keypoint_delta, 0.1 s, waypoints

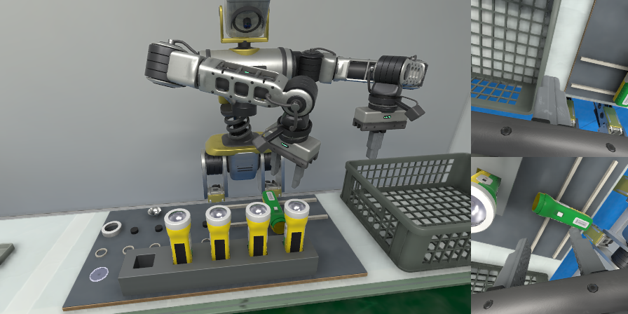R 112 319 547, -2 97 25, -72 -19 66, 50. L 350 302 625, 0 100 0, -99 0 -11, 0. Base. Camera 520, -1 44 90, 100 2 0

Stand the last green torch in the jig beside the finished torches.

R499532513506495528488495503 L500500501499500498499500499 B500500500
